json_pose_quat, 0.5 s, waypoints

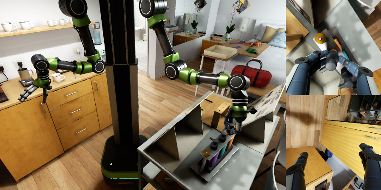R 302 -481 198, 45 -45 -77, 74 -29 61, 126, tips 0 -75 146, 12 74 147, -12 74 147. L 526 591 165, -7 0 -100, 100 -1 -7, 22, tips 0 19 144, 12 -20 146, -12 -19 146. Base. Camera 1130 156 744, -85 1 -53, 1 100 0
{"right": {"position": [0.302, -0.481, 0.198], "rotation": [0.331, 0.800, 0.494, 0.079], "gripper": 0.126, "thumb": [0.000, -0.075, 0.146], "index": [0.012, 0.074, 0.147], "middle": [-0.012, 0.074, 0.147]}, "left": {"position": [0.526, 0.591, 0.165], "rotation": [0.024, -0.711, -0.702, 0.023], "gripper": 0.022, "thumb": [0.000, 0.019, 0.144], "index": [0.012, -0.020, 0.146], "middle": [-0.012, -0.019, 0.146]}, "base": [0.000, 0.000, 0.000]}

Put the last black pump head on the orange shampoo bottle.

{"right": {"position": [0.302, -0.482, 0.198], "rotation": [0.330, 0.800, 0.494, 0.079]}, "left": {"position": [0.525, 0.589, 0.163], "rotation": [0.032, -0.952, -0.303, 0.011], "gripper": 0.007, "thumb": [0.000, -0.001, 0.136], "index": [0.012, -0.003, 0.140], "middle": [-0.012, -0.002, 0.139]}}
